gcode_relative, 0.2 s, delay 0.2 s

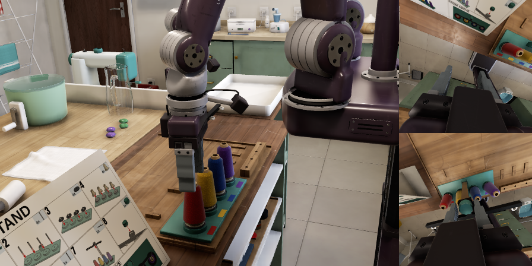R 391 94 278, 0 -1 -100, -8 -100 1, 39. L 246 411 281, 0 -1 -100, 18 -98 1, 62. Base. Camera -40 1059 650, 35 -86 -38, -93 -36 -4

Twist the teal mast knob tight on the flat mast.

T1 G91 G1 X0.3 Y0.2 Z0.0 A0.0 B0.1 C23.6 S39.3
